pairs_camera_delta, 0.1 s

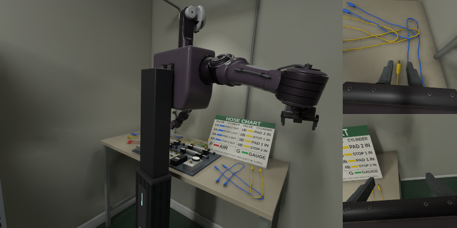R 620 54 851, 42 62 66, 77 14 -62, 110. L -4 138 1621, -51 59 63, 73 -9 68, 28. Base. Camera 1339, 4 -99 -16

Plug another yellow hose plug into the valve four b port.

R: position x=+0 y=+0 z=+0 | L: position x=-7 y=+35 z=+11 rotation rx=+4.3 ry=+0.4 rz=+4.5 | base forward=+0 left=+0 turn_left=+0.0
